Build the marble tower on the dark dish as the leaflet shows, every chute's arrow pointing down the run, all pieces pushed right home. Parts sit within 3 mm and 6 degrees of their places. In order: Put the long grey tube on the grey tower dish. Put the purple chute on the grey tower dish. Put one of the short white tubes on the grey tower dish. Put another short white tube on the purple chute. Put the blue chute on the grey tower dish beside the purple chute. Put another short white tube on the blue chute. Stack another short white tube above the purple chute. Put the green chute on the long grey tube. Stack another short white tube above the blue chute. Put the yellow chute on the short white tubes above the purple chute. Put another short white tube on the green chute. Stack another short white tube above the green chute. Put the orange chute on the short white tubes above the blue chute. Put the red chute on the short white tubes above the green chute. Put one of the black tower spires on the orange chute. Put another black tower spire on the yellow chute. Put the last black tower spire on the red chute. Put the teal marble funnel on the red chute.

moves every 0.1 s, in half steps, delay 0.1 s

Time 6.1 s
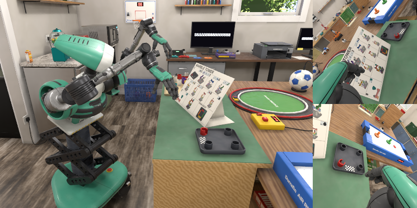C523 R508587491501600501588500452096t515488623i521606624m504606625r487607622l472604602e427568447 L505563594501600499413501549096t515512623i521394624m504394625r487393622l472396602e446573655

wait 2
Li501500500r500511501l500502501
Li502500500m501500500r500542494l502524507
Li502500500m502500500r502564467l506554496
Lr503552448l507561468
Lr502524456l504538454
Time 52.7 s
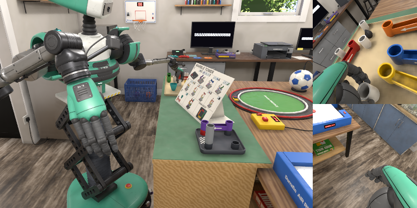C523 R467566364516594531536523410096t515488623i521606624m504606625r487607622l472604602e377549398 L545633696500600503437502422029t515476624i524433626m506432625r490459566l478461559e467577620

Lt505460483i497521493m499519492
L500496500t505460483i497522492m499520491r500500497l501499497
L500478500r500500497
L501454494i497522492l501500498
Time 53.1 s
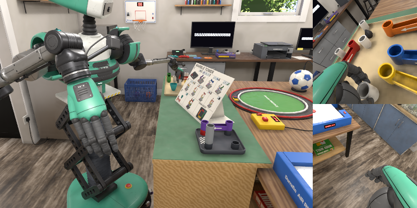C523 R468566364516594531536523410096t515488623i521606624m504606625r487607622l472604602e377549398 L546631696500600503437502422026t515474624i523433625m504433625r490459562l479460555e467577621

L504432473500502500500t504462483m501519492r500500497l500500498
L508414450500506500500t504463485i498521493m501518493l500500498
L510404429500508500500t503465486i498520493m501517493r500499497l500500498e464498504
L513400417498508501500t503467487i497519494m500517493r500499497l500499498e475498502
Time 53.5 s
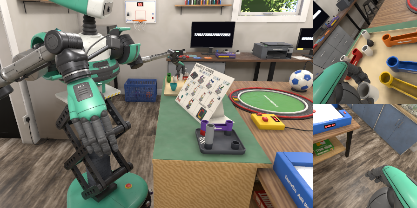C523 R467566364516594531536523410096t515488623i521606624m504606625r487607622l472604602e377549398 L548613686501600503435503424026t515475624i525433625m506433625r490459559l479460553e459576622

L515400414498510501500t503469488i497517494m500516494
L516402411498510501500t503471489i497516495m499515494r500499498
L517402410498510501500t502472490m499514494l500499499
L517402410498510501500t502473491i497515496m499514495r499499499
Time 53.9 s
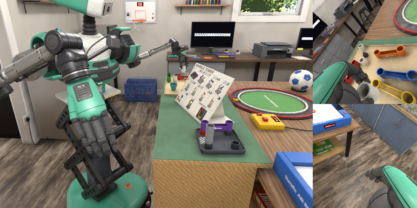C523 R468566364516594531536523410096t515488623i521606624m504606625r487607622l472604602e377549398 L551592667501600503430503429027t515475624i524433625m506433625r490458556l478459551e457573623

L516402408498510501500r499499499e524480508
L516404408498510501500t503472490i497516495e538480506
L517404410498510501500
L518408407498510501500
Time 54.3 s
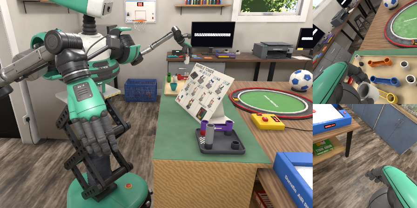C523 R468566364516594531536523410096t515488623i521606624m504606625r487607622l472604602e377549398 L555571647501600503425503434027t514475624i524433626m506433625r490457556l478458551e463568625

L518422397498512501500
L520444389498512501500t503470490m500515494
L522468380498514501500
L524490372498514501500e536468500
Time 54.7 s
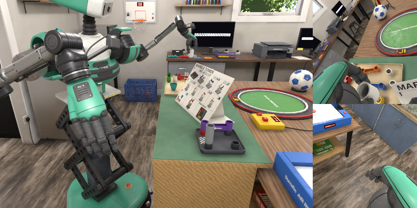C523 R467566364516594531536523410096t515488623i521606624m504606625r487607622l472604602e377549398 L559559623501600502419502442027t514475624i524433626m506433625r490457556l478458551e472562626

L523500368498514501500e539468498
L523502368498514501500e548474493
L523502368498516501500e558472486
L522504370498516501500e560466482
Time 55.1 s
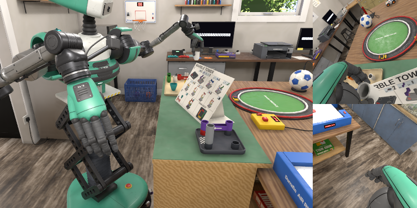C523 R468565364516594531536523410096t515488623i521606624m504606625r487607622l472604602e377549398 L564560593501600501413502451027t514475624i523433626m506433625r490457556l478458551e482555624

L521512371498514501500e561460479
L522516370499514498500e566460469
L524524372500514500500t503471490m500514494
L523528375497514499500
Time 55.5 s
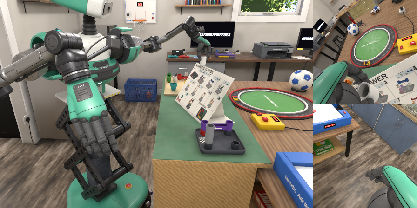C523 R468566364516594531536523410096t515488623i521606624m504606625r487607622l472604602e377549398 L569564565501600501408501460027t514475624i523433626m506433625r490457556l478458551e497546618

L521534376498514501500
L521534376498514501500
L523534375499514498500
L523534375499514498500
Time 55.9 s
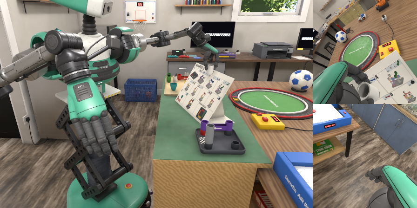C523 R468566364516594531536523410096t515488623i521606624m504606625r487607622l472604602e377549398 L573572537500600501405500470027t514475624i523433626m506433625r490457556l478458551e511537605

L523534375497514499500
L521538376497512499500
L522548380499512498500
L521560386499512498500e538492405
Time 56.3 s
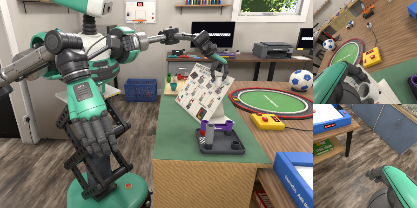C523 R468566364516594531536523410096t515488623i521606624m504606625r487607622l472604602e377549398 L578581509499600501402499480027t514475624i523433626m506433625r490457556l478458551e523532585

L521566390499512498500e532502403
L523566389499512498500e523508404
L521570390497512499500
L521568390496512498500
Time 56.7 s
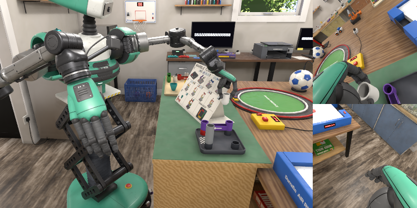C523 R468565364516594530536523410096t515488623i521606624m504606625r487607622l472604602e377549398 L582596485498600500401498489027t514475624i523433626m506433625r490457556l478458551e528533562

L520570396499512498500
L521564400499512498500
L518554411498510497500
L515544428498508497500
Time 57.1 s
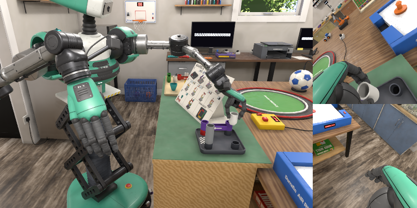C523 R468566364516594531536523410096t515488623i521606624m504606625r487607622l472604602e377549398 L585611463498600500400498497027t514475624i523433626m506433625r490457556l478458551e527542539

L510524460
L505506489
hold
hold
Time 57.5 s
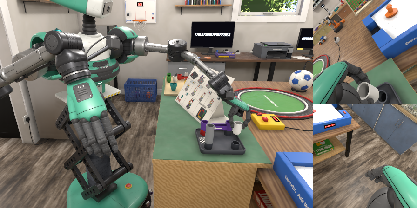C523 R468566364516594531536523410096t515488623i521606624m504606625r487607622l472604602e377549398 L586615458499600500400499499027t514475624i523433626m506433625r490457556l478458551e525545533

hold
hold
L502516499499502498500e501500497
L503534501498502497500
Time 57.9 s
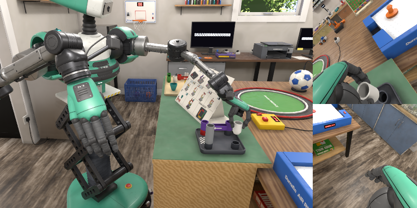C523 R467566364516594531536523410096t515488623i521606624m504606625r487607622l472604602e377549398 L586616458500600499400500499027t514475624i523433626m506433625r490457556l478458551e525545533

L503540501498500497500
L501538502
L498534501499500498500
L500528500
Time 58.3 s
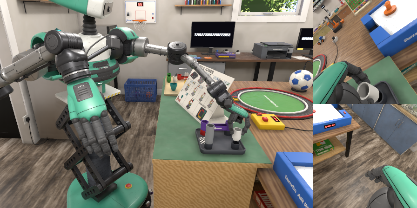C523 R468566364516594531536523410096t515488623i521606624m504606625r487607622l472604602e377549398 L586624458501600498400501499027t514475624i523433626m506433625r490457556l478458551e524549532

L500522500
L500518500
L500514500
L500510500t503470489i498517494
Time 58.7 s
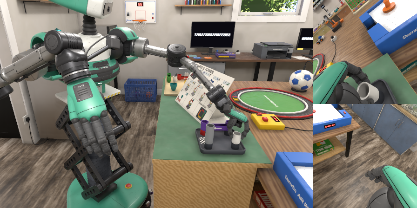C523 R467566364516594531536523410096t515488623i521606624m504606625r487607622l472604602e377549398 L586629458501600498400501499027t514475624i523433626m506433625r490457556l478458551e523552531

L500504500
hold
Lt503468489i497517494m500515494
hold
Lt503474492i498514496m499512496
Lt501491498i500505499m499504499
L500502500t500501500i500499500m500499500
L501500502t500501500i500499500
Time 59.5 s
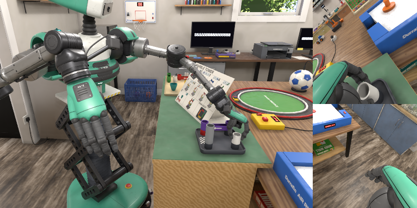C523 R467566364516594531536523410096t515488623i521606624m504606625r487607622l472604602e377549398 L586629458502600498400501499028t514476624i524433626m506433625r490457556l478458551e523552531

Lt500501500i500498500m500498500
L500496500t500502500i500498500m500498500
L499492503t500505500i500494500m500494500r500501501l500501501
L498478511t501510500i499489500m500489500r501503503
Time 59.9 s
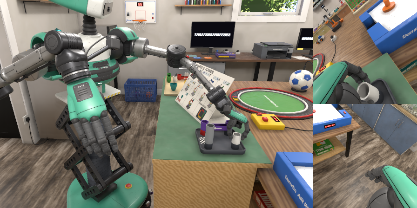C523 R468566364516594531536523410096t515488623i521606624m504606625r487607622l472604602e377549398 L586629458501600498400501499034t514479624i524431626m506430625r490457556l478458551e524551531

L497460524t501510500i499488500m500488500r500502506l501502505
L495438544m500492500l501501504e521452561
L495420561t500502500r500500503
L492408572r500500502l500500502
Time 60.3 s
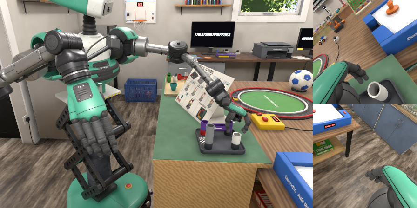C523 R468566364516594531536523410096t515488623i521606624m504606625r487607622l472604602e377549398 L586618465502600498400502499056t515489624i523418626m506418625r490460561l478460555e528542544

L491402580501498502500r500500502
L490402583r500500502l500500502
L488402584r500500502
L490402586r500500502l500500502e486466588
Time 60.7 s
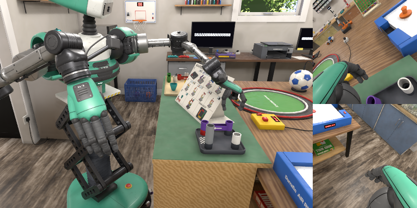C523 R468566364516594531536523410096t515488623i521606624m504606625r487607622l472604602e377549398 L584597482503600498400503498056t515489624i523418626m506418625r490460564l478460557e528534565

L490402586r500500502e482466581
L490404586
L492408589501498502500l501500501
L489432600
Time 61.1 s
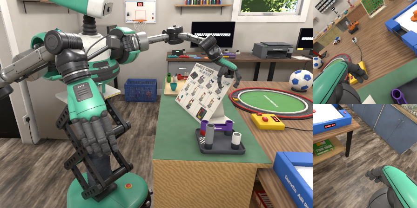C523 R468566364516594531536523410096t515488623i521606624m504606625r487607622l472604602e377549398 L582576501503600498400503498056t515489624i523418626m506418625r490460566l478460559e523529583

L487458611502498503500
L487480621
L488494628
L488500630501498502500
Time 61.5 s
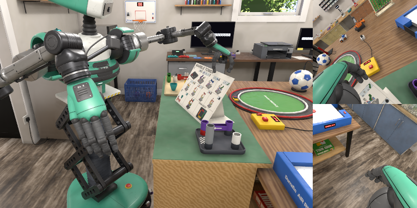C523 R468566364516594531536523410096t515488623i521606624m504606625r487607622l472604602e377549398 L580567525502600499400502497056t515489624i523418626m506418625r490460566l479461559e512536603

L486500629
L485500627
L485502627501498502500
L485504627e429550542
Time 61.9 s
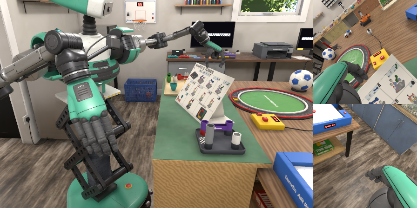C523 R468566364516594531536523410096t515488623i521606624m504606625r487607622l472604602e377549398 L577567554502600499400502495056t515489624i523418626m506418625r490460566l479461559e496546618

L488504628
L488504628500498500500
L486506629
L485504627501498502500e447532514
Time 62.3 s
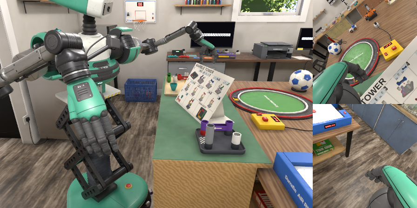C523 R468566364516594531536523410096t515488623i521606624m504606625r487607622l472604602e377549398 L575568583502600499400502494056t515489624i523418626m506418625r490460566l479461559e481555624

L485504627e455530508
L487506626e457524507
L487506626502498499500e467514505
L486506629e475514502
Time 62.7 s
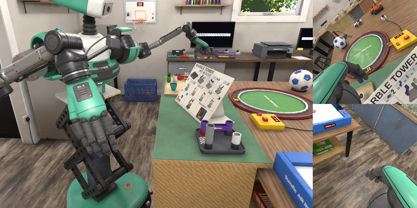C523 R468566364516594531536523410096t515488623i521606624m504606625r487607622l472604602e377549398 L571569611502600500400502493056t515489624i523418626m506418625r490460566l479461559e472561626

L486514624501498502500
L487540611501498502500
L490568598
L492586589502498499500e481524496
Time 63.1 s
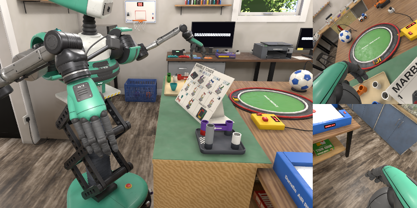C523 R467566364516594531536523410096t515488623i521606624m504606625r487607622l472604602e377549398 L568575637501600500400501491056t515489624i523418626m506418625r490460566l479461559e467563626

L491594585e486528493
L492596582
L492596582500498500500
L493592581
